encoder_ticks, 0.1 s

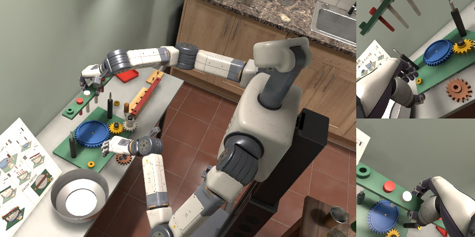R joints 82 4 -70 70 40 -88 62, 679 46 307, 3 0 -100, 100 -6 3, 35, tips 13 22 124, 24 72 125, 6 72 125, -10 43 56, -22 42 51. L joints 18 34 -41 124 0 -78 48, 509 148 123, 23 3 -97, -97 5 -23, 43, tips 15 -18 124, 21 -77 126, 4 -75 125, -12 -75 122, -28 -74 110. Torso joints 765. Base. Camera 154 828 1227, 14 -66 -74, -91 -38 17
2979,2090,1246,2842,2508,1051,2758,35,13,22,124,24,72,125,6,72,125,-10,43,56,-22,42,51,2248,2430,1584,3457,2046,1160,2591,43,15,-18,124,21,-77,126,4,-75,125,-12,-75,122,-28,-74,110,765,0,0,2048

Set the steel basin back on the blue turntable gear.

2980,2091,1247,2844,2508,1049,2758,20,17,64,106,21,48,117,5,51,116,-11,43,56,-21,41,51,2135,2493,1627,3519,1925,1179,2692,38,15,-21,124,21,-74,125,4,-73,125,-12,-72,122,-28,-74,110,765,0,0,2048
